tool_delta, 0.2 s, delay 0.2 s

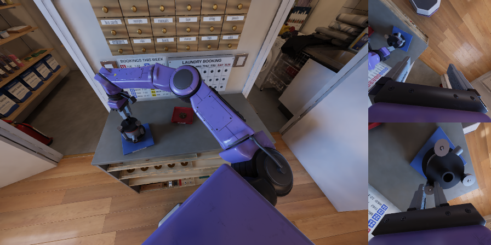R -299 473 442, 0 100 0, -23 0 -97, 24. L -445 147 189, 0 100 0, -77 0 -64, 94. Base. Head -40 50. Camera 631, 0 77 64, 100 0 0

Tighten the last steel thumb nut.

R500500500500500506476 L500500500 B500500500 E500500
